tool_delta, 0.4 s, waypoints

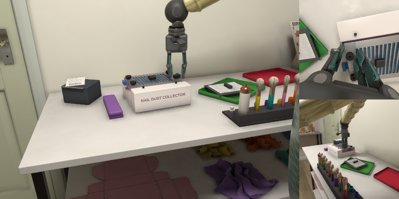R 97 276 990, 0 100 0, -99 0 16, 37. Base. Camera 387, -2 37 93, 100 4 0

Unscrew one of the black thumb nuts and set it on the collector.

R500500500500500600500 B500500500
